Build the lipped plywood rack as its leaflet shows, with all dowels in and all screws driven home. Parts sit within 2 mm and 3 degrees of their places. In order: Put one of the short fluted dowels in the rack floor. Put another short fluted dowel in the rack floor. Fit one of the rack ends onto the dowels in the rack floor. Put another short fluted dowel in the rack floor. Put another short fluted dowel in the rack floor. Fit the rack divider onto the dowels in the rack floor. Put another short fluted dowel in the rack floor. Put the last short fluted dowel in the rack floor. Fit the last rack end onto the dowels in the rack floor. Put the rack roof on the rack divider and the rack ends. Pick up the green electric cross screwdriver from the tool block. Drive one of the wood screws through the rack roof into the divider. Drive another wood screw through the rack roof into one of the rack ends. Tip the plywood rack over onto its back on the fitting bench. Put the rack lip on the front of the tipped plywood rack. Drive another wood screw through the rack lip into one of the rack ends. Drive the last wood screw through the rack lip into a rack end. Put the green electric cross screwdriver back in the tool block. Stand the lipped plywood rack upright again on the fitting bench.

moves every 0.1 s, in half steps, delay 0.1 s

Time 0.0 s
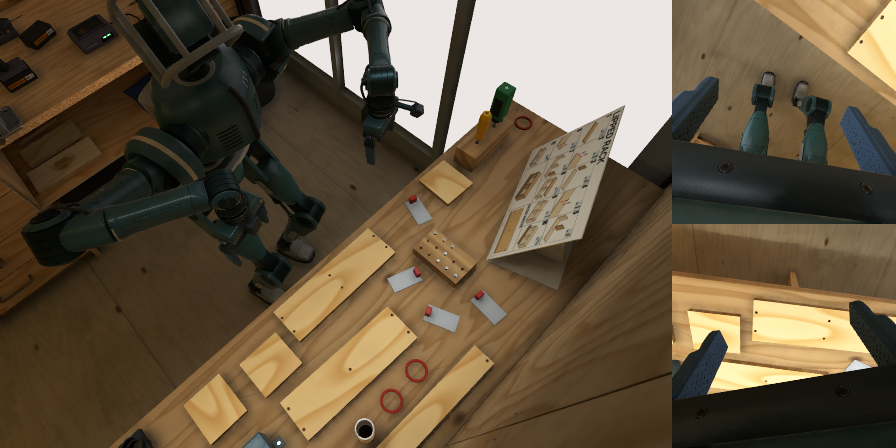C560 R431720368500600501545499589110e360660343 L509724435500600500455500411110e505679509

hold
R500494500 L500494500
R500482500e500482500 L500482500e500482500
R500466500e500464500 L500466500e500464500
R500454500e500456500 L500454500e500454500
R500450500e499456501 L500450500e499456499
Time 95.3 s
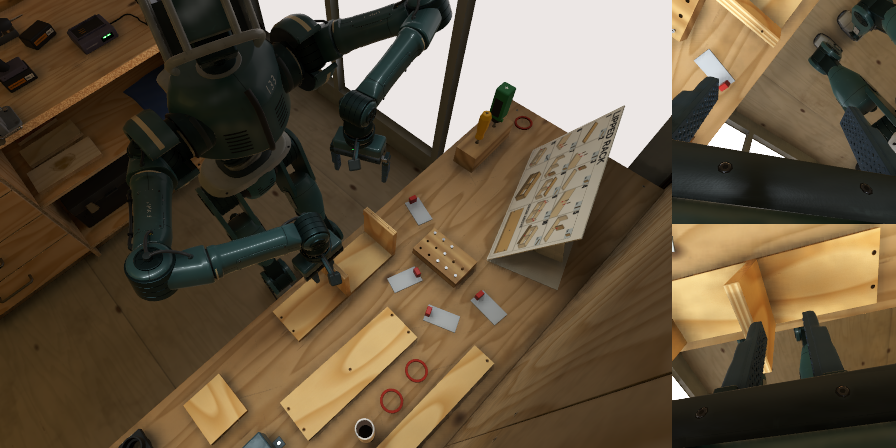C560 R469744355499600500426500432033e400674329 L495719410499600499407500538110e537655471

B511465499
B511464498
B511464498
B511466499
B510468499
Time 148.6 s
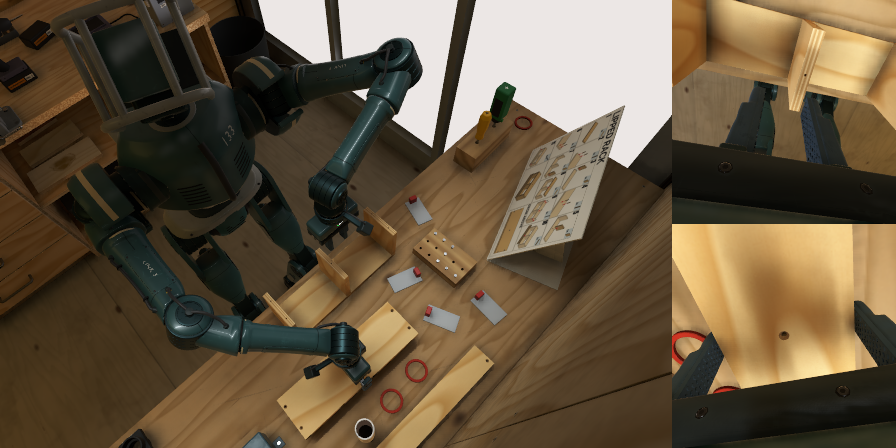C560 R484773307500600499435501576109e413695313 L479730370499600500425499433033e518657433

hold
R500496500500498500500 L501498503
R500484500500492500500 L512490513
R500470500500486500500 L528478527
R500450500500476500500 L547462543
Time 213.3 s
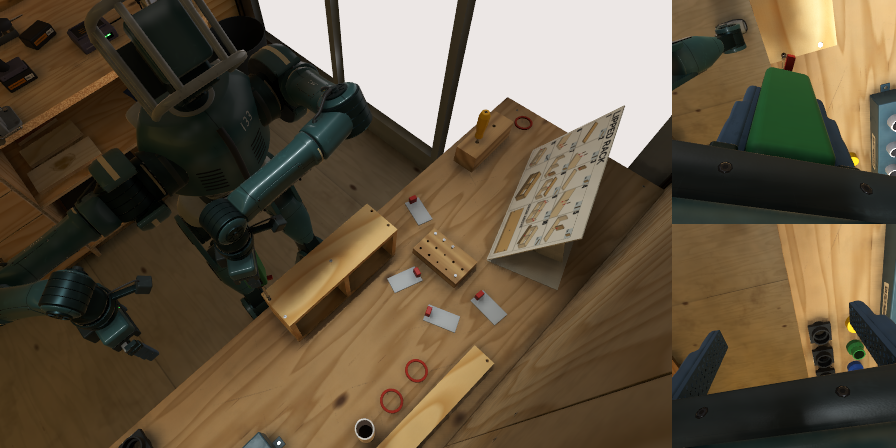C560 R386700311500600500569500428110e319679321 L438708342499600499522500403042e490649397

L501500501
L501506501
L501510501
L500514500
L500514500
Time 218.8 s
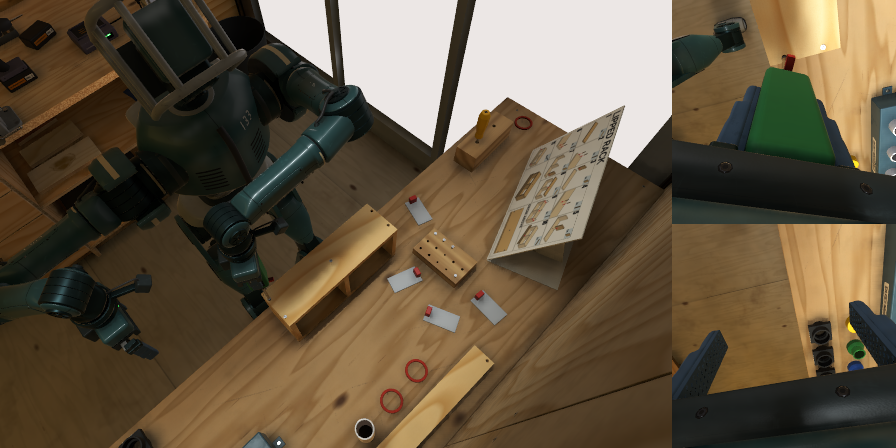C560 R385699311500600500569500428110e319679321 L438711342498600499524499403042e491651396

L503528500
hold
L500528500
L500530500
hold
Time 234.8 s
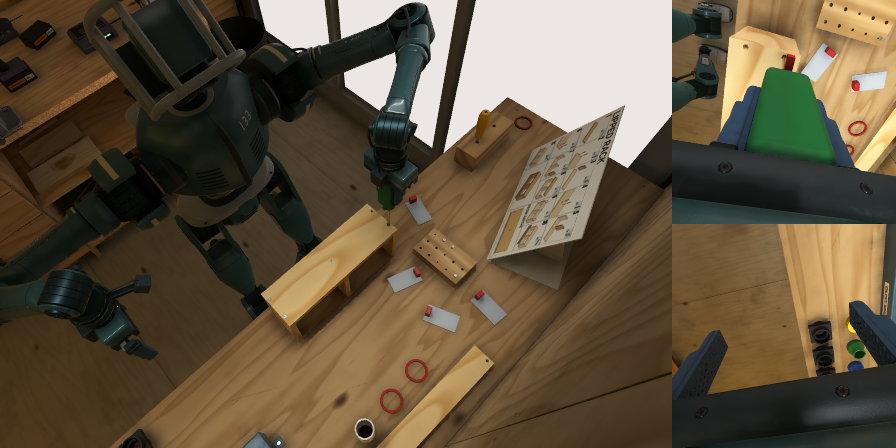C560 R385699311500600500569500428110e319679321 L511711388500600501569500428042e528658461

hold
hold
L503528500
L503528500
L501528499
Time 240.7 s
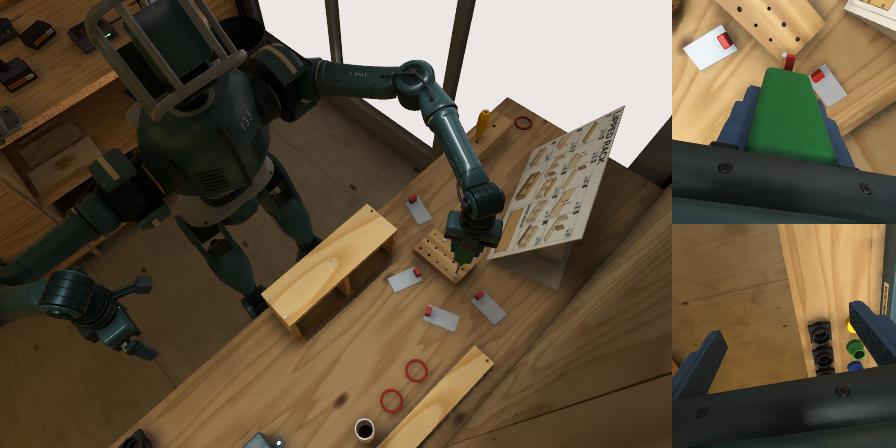C560 R386699311500600500569500428110e319679321 L554737363500600500596500471042e528671433

L499510501
L499502501
hold
hold
L500502500
L501506501
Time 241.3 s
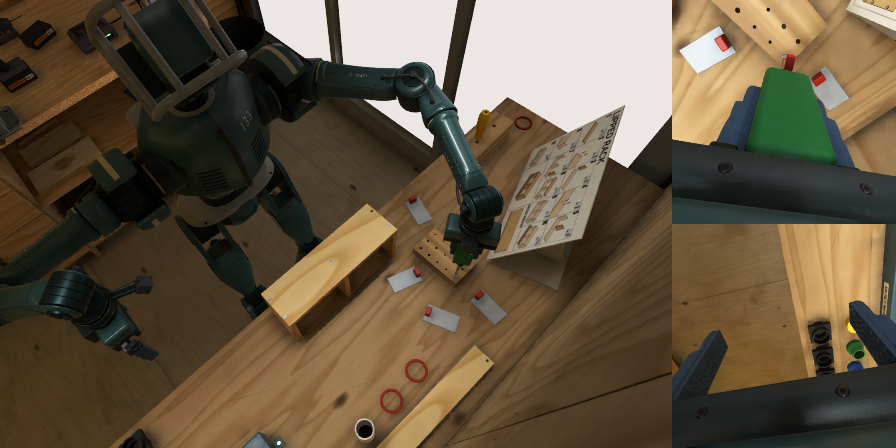C560 R386699311500600500569500428110e319679321 L554740363500600500596500471042e528673433

L501508501
L500512500
hold
hold
L501514501
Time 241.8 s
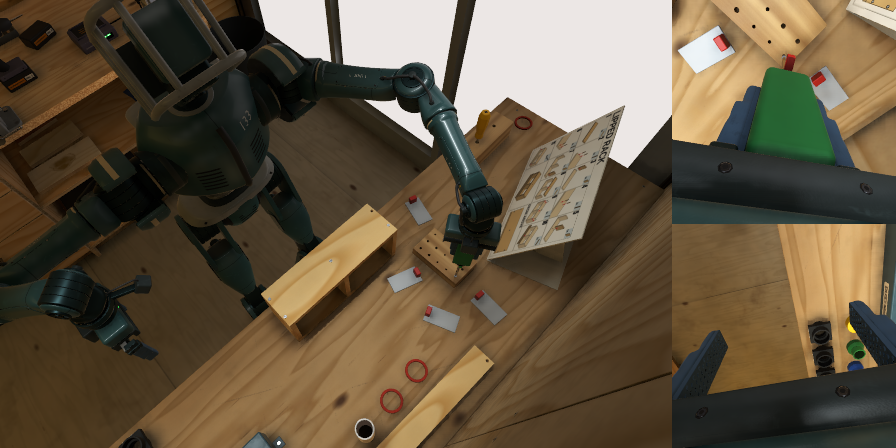C560 R385699311500600500569500428110e319679321 L554740363501600500596499471042e528673433

hold
hold
hold
hold
hold
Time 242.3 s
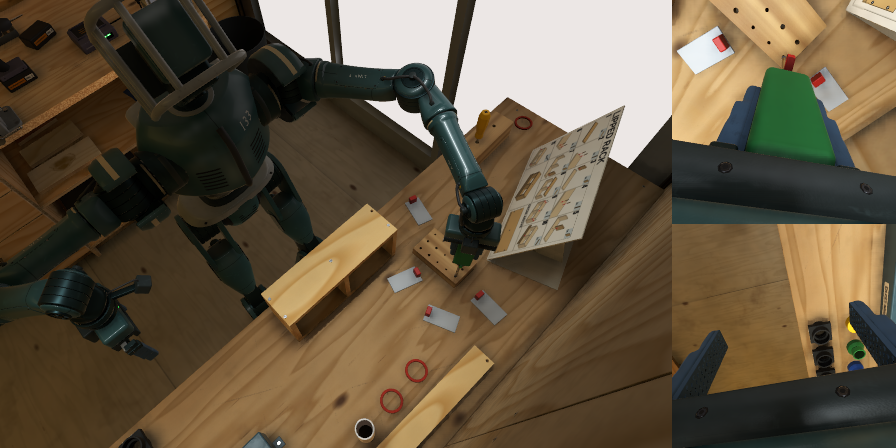C560 R385700311500600500569500428110e319679321 L554740363501600500596499471042e528674433

L500494500
L500480500
L500464500
L499458501
L497460500
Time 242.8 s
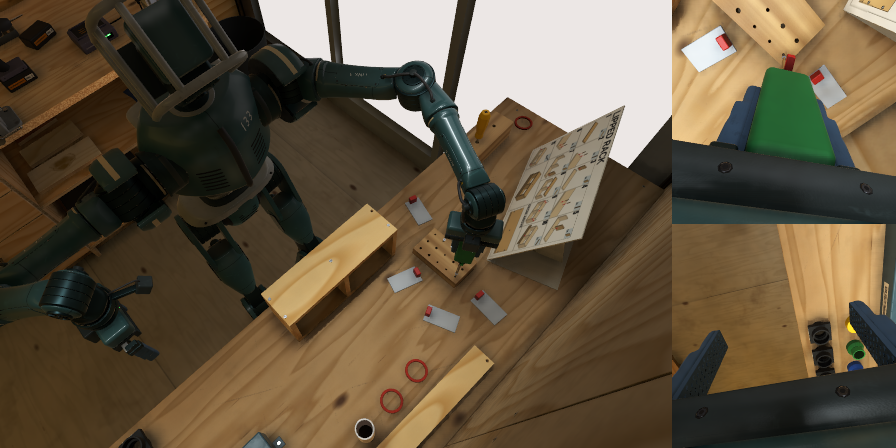C560 R386699311500600500569500428110e319679321 L554736363500600500596500471042e528672433

L499468499
L500480500
L500492500
hold
hold
L488486510500504500500
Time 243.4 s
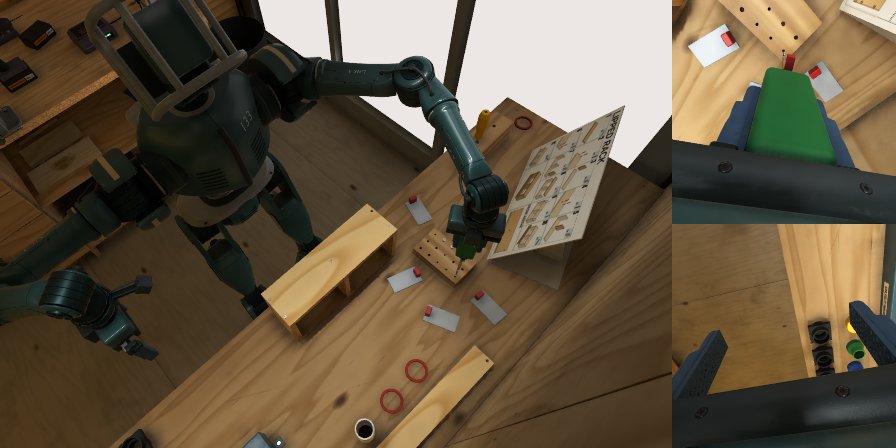C560 R386699311500600500569500428110e319679321 L554731363500600500596500471042e527669433

L474470522500508500500e504474531
L459448533500512500500
L446434543501516501500
L437424550501518501500
L433420555500520500500
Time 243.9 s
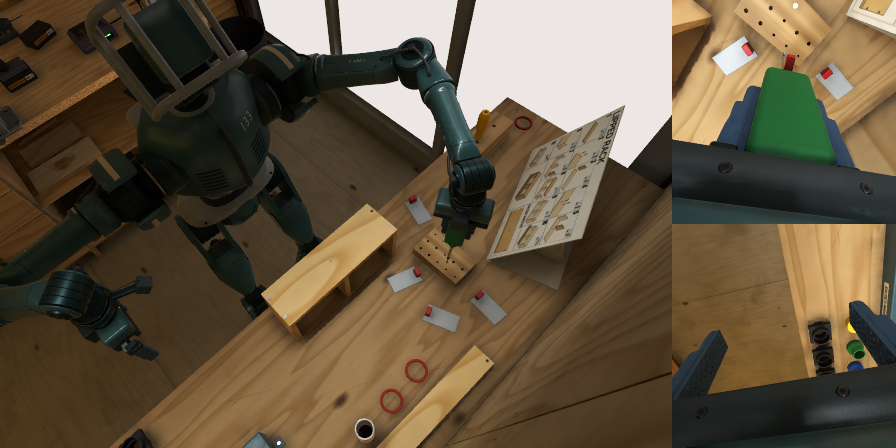C560 R386700311500600500569500428110e319679321 L546721370501600500593499462042e528663443

L431418556500522500500
L430418558501522501500
L428422556501522501500e489470550
L426428556501522501500e488472549
L417452557501524501500e490484546
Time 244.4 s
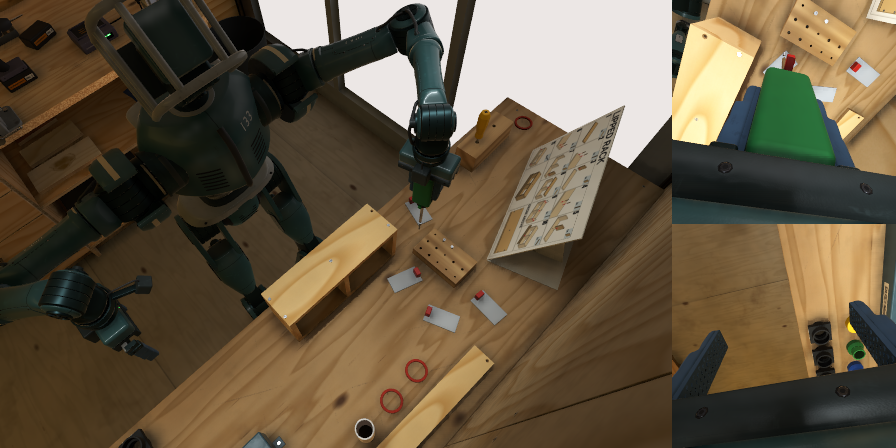C560 R386699311500600500569500428110e319679321 L526698386501600500582499443042e526653462

L411480557501524501500e493496543
L420510548501520501500e498506534
L431528536501518501500e501510523
L450532524501512501500e502510513
L467524515501508501500e500506508
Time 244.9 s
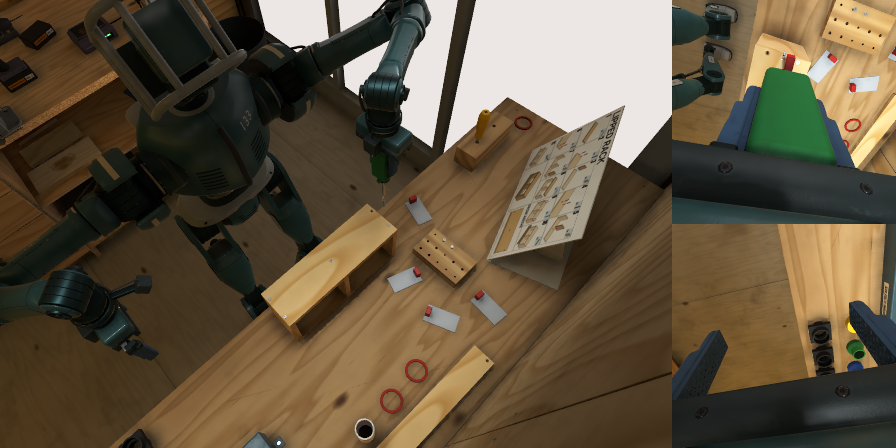C560 R386699311500600500569500428110e319678321 L507697398501600500571499429042e526654470

L483510506
hold
hold
L500498500
L497500500
L494510495
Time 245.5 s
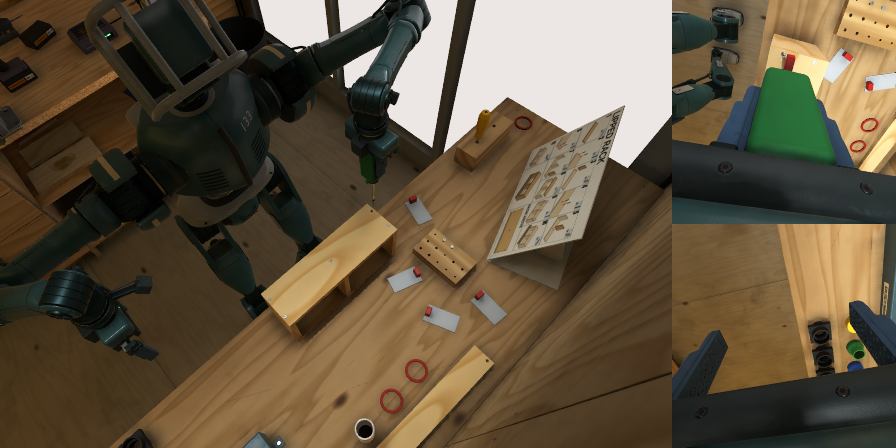C560 R386699311500600500569500428110e319679321 L502700400500600501568500427042e526655471

L491516492
L494512495
hold
hold
hold
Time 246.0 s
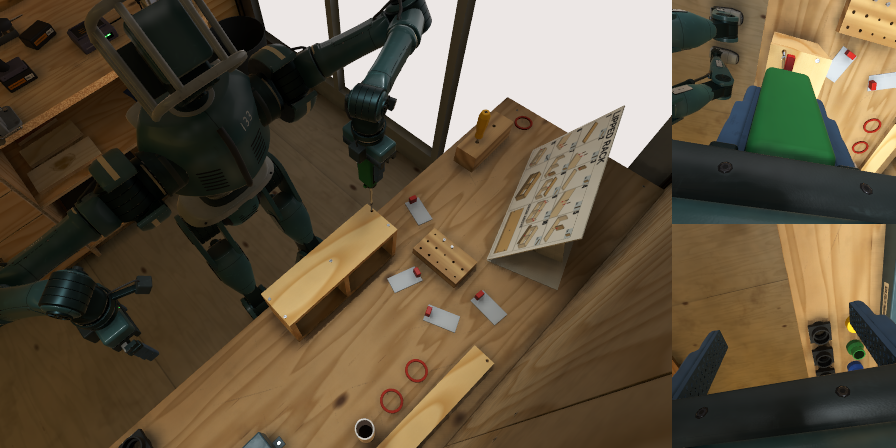C560 R386699311500600500569500428110e319679321 L501703399500600501568500427042e526655469

L499502499
L500506497
L501510499
L500512500
L499514501
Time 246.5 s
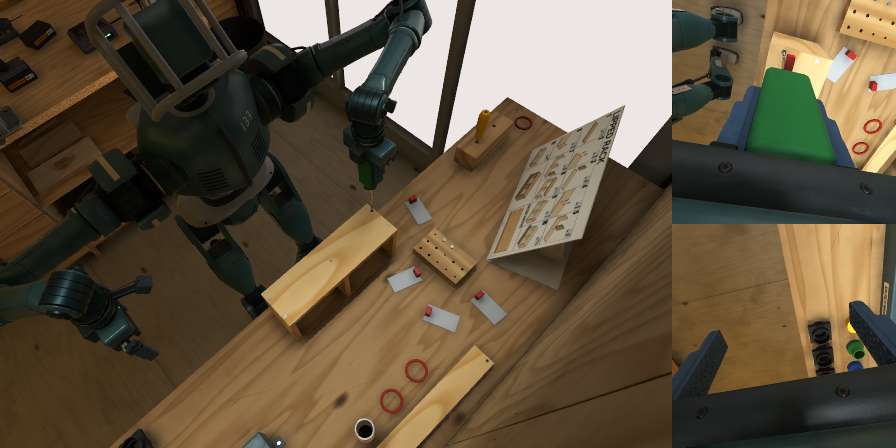C560 R386699311500600500569500428110e319679321 L501705399500600501568500427042e526656469

L500514500
L500508500
hold
hold
L500498500
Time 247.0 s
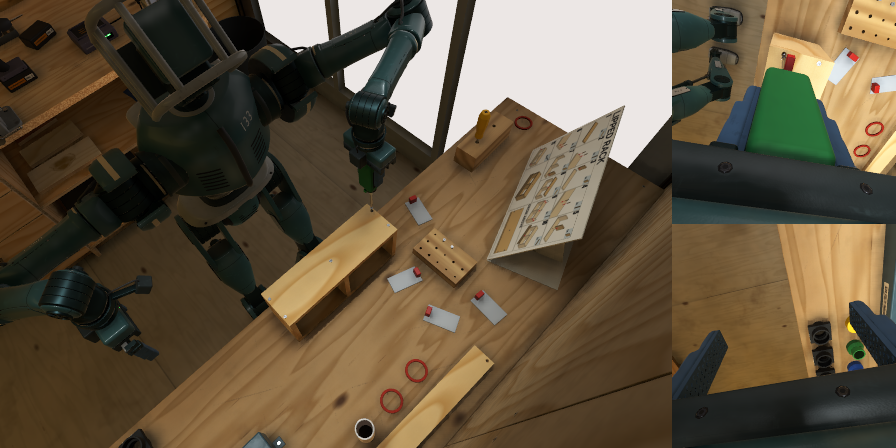C560 R386699311500600500569500428110e319679321 L501708399500600501568500427042e527657469

L500502500
L500508500
L500512500
L500514500
hold
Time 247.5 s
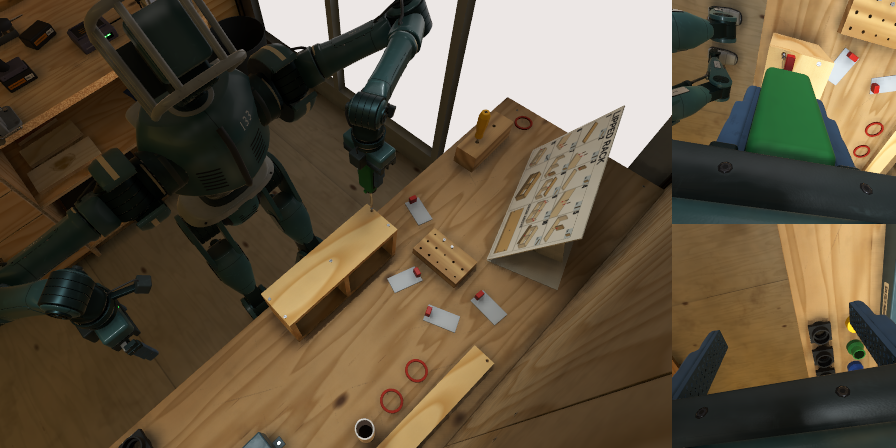C560 R385699311500600500569500428110e319679321 L501708399501600500568500427042e527657469

hold
hold
L500512500
L500510500
hold
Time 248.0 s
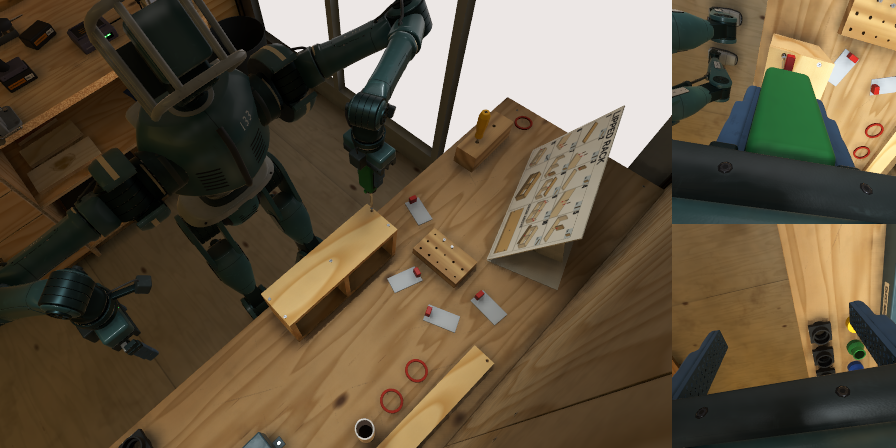C560 R385700311500600500569500428110e319679321 L501708399501600501569500427042e527657469

L500510500
hold
L500510500
hold
hold
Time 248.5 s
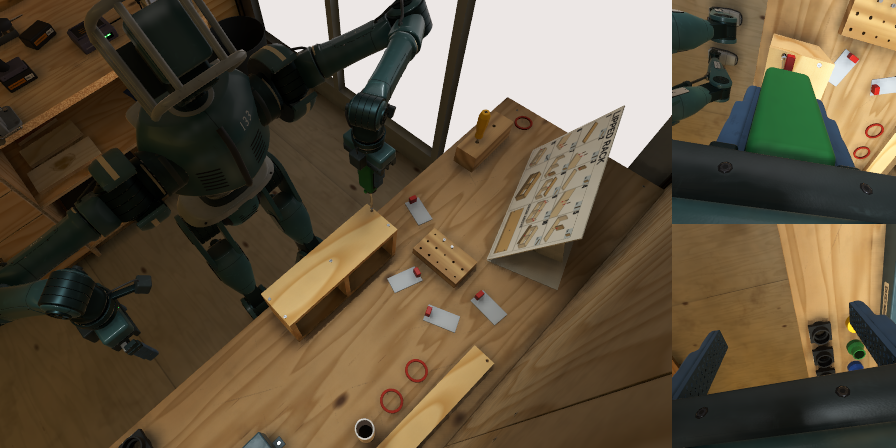C560 R385699311500600500569500428110e319679321 L501709399501600501569500427042e527657469

L500510500
L501512499
L501514499
L500516500
L500518500
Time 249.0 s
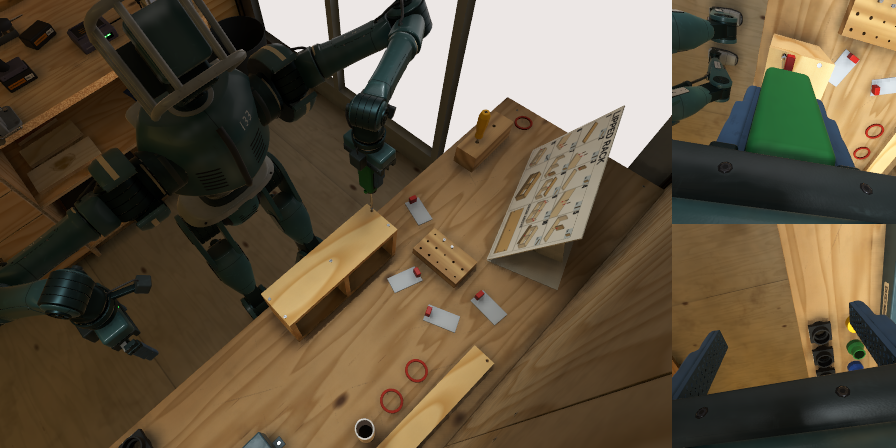C560 R385699311500600500569500428110e319679321 L501709399501600501569500427042e527658469

hold
L501518499
hold
L501518499
L500518500
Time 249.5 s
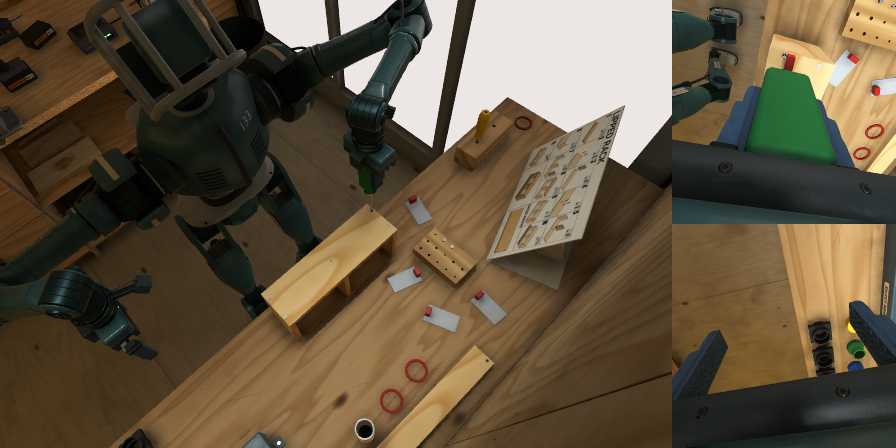C560 R385700311500600500569500428110e319679321 L501709399501600501569500427042e527658469

hold
L501518499
hold
hold
hold
